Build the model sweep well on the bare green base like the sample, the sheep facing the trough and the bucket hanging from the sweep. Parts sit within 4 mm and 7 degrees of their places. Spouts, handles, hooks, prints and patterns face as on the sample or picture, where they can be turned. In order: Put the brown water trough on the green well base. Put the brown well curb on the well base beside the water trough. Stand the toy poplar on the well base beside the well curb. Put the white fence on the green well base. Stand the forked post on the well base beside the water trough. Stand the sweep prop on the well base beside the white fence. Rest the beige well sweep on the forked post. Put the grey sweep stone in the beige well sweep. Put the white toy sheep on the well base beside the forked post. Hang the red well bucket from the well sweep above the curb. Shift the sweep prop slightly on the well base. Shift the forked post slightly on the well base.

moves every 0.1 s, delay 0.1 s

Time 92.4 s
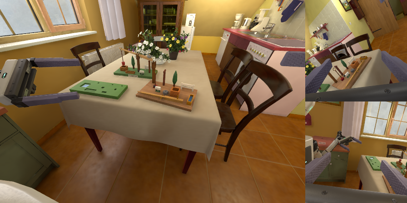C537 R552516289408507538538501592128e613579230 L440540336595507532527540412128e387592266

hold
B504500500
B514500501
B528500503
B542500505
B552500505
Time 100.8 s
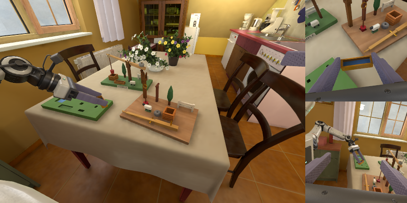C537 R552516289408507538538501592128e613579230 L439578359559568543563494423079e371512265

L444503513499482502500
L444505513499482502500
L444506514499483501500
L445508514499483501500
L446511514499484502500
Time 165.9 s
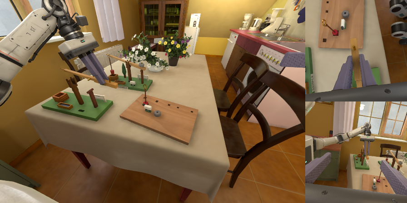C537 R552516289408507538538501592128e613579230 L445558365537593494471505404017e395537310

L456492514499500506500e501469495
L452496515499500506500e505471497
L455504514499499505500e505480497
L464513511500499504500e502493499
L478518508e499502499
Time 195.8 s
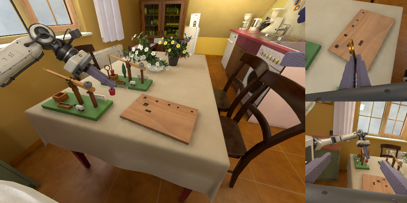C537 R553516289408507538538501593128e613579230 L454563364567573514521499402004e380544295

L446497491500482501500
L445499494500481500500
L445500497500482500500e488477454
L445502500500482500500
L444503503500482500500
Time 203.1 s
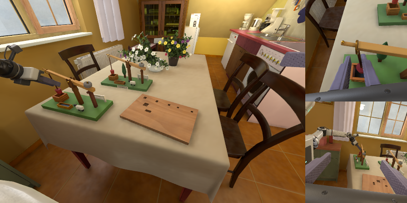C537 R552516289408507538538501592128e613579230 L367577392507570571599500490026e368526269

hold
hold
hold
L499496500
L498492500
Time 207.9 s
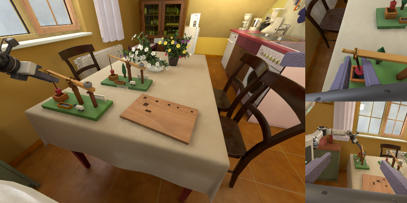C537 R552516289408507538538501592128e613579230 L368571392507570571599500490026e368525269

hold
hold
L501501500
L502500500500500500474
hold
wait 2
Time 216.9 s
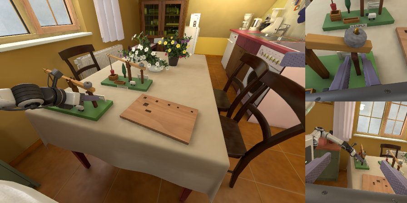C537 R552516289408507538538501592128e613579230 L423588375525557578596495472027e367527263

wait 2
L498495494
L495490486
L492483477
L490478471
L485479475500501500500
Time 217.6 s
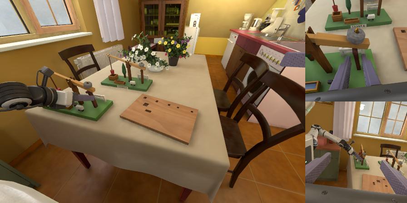C537 R552516289408507538538501592128e613579230 L420582368525557578596495473027e367523256

L481482484500501501500
L478484490500501501520e517462482
L472487498501501502500e508485485
L467491506
L468498511500501501500
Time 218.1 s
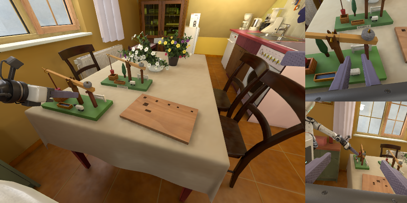C537 R552516289408507538538501592128e613579230 L407573362525557578596498472027e372507242

L475505518500500502500
L483510521
L492511517
L498508511
L501504505
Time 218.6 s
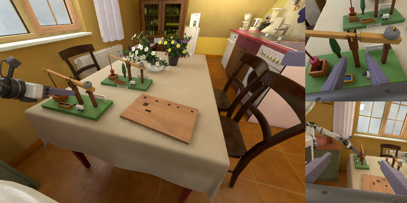C537 R553516289408507538538501592128e614579230 L398576371524558578596499471047e368518246

L501501502500500501500
hold
hold
L501505506
L503509512
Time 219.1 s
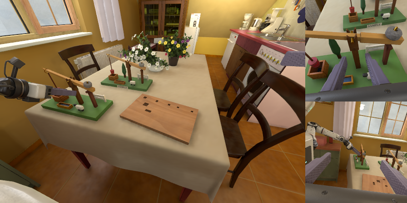C537 R552516289408507538538501592128e614579230 L398577372524558578596500471047e368517248

L505514518500499500500
L506514520
L505512517
L503508511500500500497
L501504506
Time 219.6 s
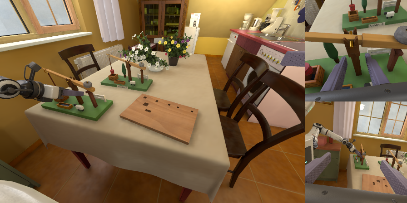C537 R552516289408507538538501592128e614579230 L401584381523558578596500472047e368518259

L500502503
hold
L500501500500500500497
hold
L500500500500500500497
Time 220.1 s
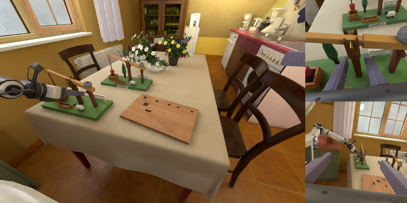C537 R552516289408507538538501592128e614579230 L401585382523558578596500472041e368519261

hold
L500500500500500500497
hold
L500500500500500500497
hold
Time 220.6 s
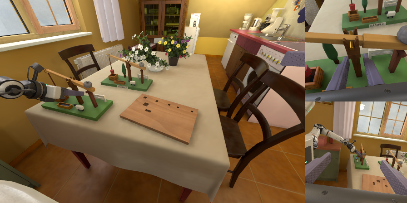C537 R552516289408507538538501592128e614579230 L401585382523558578596500472032e368520261

L500500500500500500497
hold
L500500500500500500497
hold
L500500500500500500497
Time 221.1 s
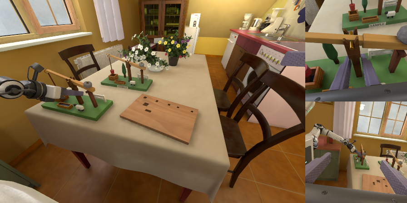C537 R552516289408507538538501592128e614579230 L401585382523558578596500472026e368520261

hold
L500500500500500500497
hold
L500500500500500500497
hold
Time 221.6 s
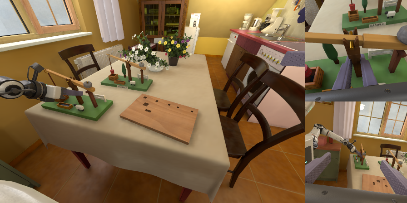C537 R552516289408507538538501592128e614579230 L401584382523558578596500472017e368520261

L500500500500499500497
hold
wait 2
L500500500500500500497
hold
L499500500500500499500
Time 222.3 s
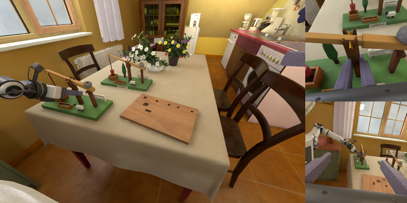C537 R552516289408507538538501592128e614579230 L401584382523558578596500473016e368519261

hold
L499500500500500499500
hold
hold
hold
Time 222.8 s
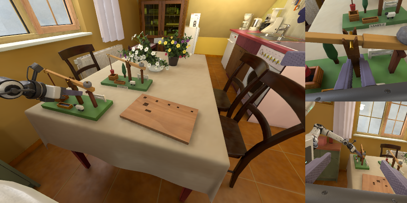C537 R552516289408507538538501592128e614579230 L401584382523557578596498472016e368520261

hold
hold
L499500500
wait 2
L499500500500500499500
hold
L499500501
hold
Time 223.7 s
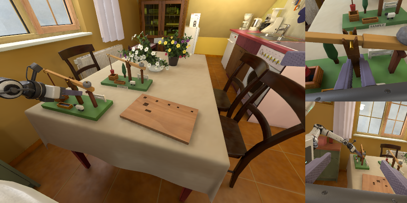C537 R552516289408507538538501592128e614579230 L401584382524557578596497472016e368520260

hold
L499500500500500500517
hold
hold
hold
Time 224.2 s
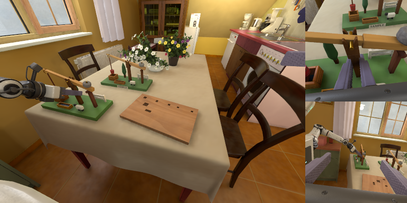C537 R552516289408507538538501592128e614579230 L400584382524557578596497472016e368521260

hold
hold
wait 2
L503500499
L506500499
L505500499
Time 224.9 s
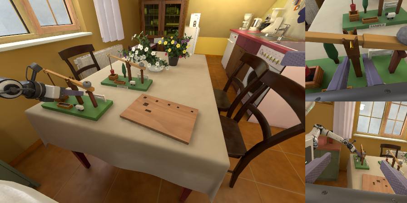C537 R552516289408507538538501592128e614579230 L401584382524557578596497472033e368520260

L503500499
hold
hold
hold
L501500500
L502500500
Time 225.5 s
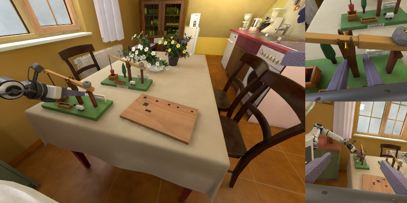C537 R552516289408507538538501592128e614579230 L402585382524557578596497472033e368519261

hold
hold
L500500500
L499500500
hold
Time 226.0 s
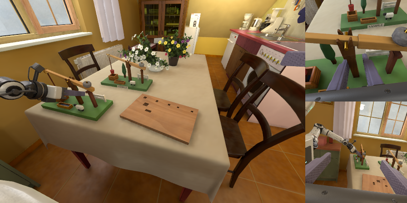C537 R552516289408507538538501592128e614579230 L403585382524557578596497472033e368519261

hold
hold
L495498497
L490495492
L488490482
L490487474
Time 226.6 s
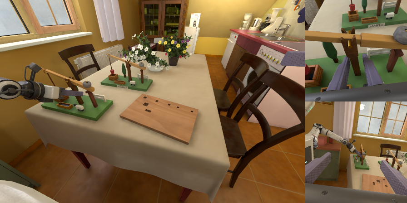C537 R552516289408507538538501592128e614579230 L400583380524557578596497472033e368519258

L490483468
L490482466
L491485470
L493488476
L495491483
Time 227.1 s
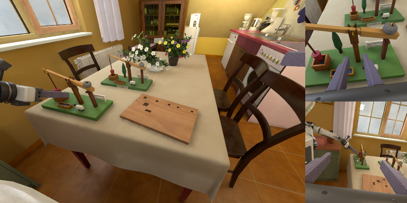C537 R552516289408507538538501593128e613579230 L395575364524557579596497473033e368518239

L496494489
L498498495
hold
L500500500
hold
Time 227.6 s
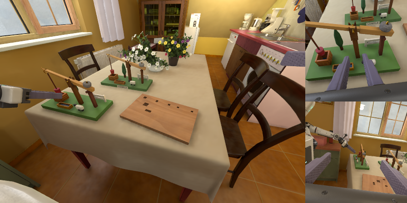C537 R552516289408507538538501592128e614579230 L393572358524557578596497472033e369519232

hold
hold
hold
hold
hold
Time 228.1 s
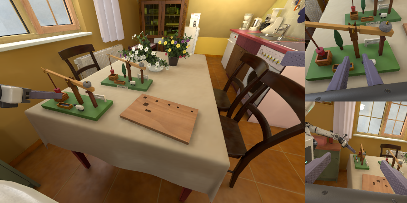C537 R552516289408507538538501592128e614579230 L393572358524557578596497472033e369519232

hold
hold
hold
hold
hold
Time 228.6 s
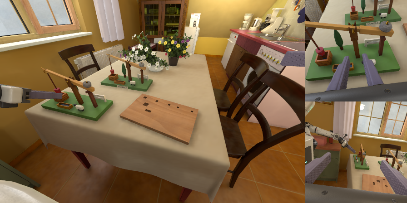C537 R552516289408507538538501592128e614579230 L393572358524557578596497472033e369519232

done
